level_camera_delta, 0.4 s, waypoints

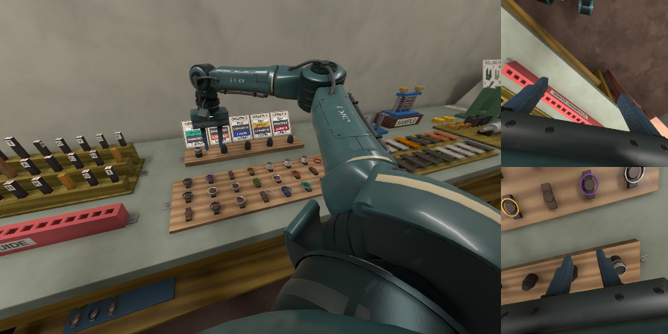R -127 269 516, -1 100 1, -96 0 -29, 37. L -426 125 36, 0 100 0, -67 0 -74, 110. Base. Head -48 35. Camera 333, 0 57 82, 100 0 0

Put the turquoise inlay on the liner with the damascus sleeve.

R650500429499500500500 L500500500500500500500 B500500500
